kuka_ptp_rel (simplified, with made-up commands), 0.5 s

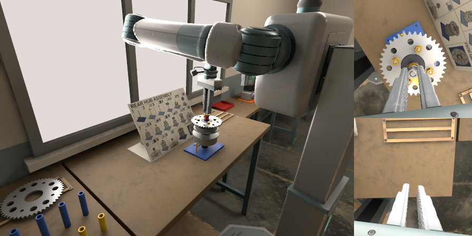R joints 101 66 -99 134 -86 87 -112, 434 -318 295, 0 1 -100, 0 -100 -1, 16. L joints 99 21 -109 134 84 -73 -166, 390 54 222, 1 0 -100, 99 -15 1, 18. Torso joints 869. Base. Camera -228 752 579, 71 -58 -40, -63 -78 1

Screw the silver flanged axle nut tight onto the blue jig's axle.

R: PTP_REL {A1 0.01, A2 -0.07, A3 0.00, A4 0.04, A5 0.00, A6 0.01, A7 0.11}
L: PTP_REL {A1 0.10, A2 0.02, A3 0.05, A4 0.07, A5 0.08, A6 -0.09, A7 -0.22}
L: GRIP(31.9)
